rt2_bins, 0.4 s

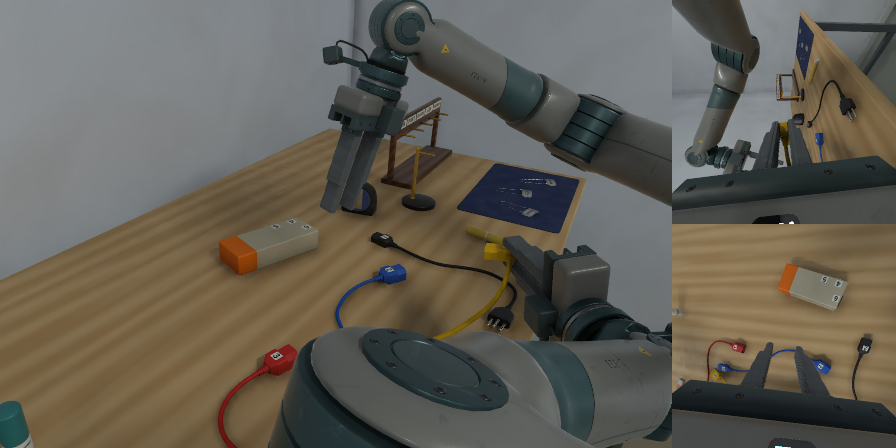R 678 -406 160, 23 19 -96, -30 -92 -25, 40. L 423 -363 148, 41 -91 -7, -15 1 -99, 16. Camera 474 272 478, 26 -85 -45, -95 -31 4

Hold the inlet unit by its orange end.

0 195 114 104 116 116 91 174 128 128 128 128 128 128 254
